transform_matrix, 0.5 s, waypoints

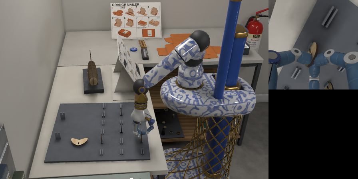R 380 363 51, 0 14 -99, 100 -4 0, 2, tips 0 -10 131, 6 6 130, -6 6 130. Base. Camera 518 1509 1030, -8 -84 -53, -100 9 1
matrix: 0.042 0.999 0.002 0.380 0.990 -0.042 0.138 0.363 0.138 -0.003 -0.990 0.051; gripper: 0.002; thumb: 0.000 -0.010 0.131; index: 0.006 0.006 0.130; middle: -0.006 0.006 0.130
base: 0.000 0.000 0.000

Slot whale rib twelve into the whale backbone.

matrix: 0.042 0.999 0.002 0.379 0.990 -0.042 0.138 0.363 0.138 -0.003 -0.990 0.110; gripper: 0.012; thumb: 0.000 0.007 0.117; index: -0.015 -0.009 0.107; middle: 0.015 -0.009 0.107
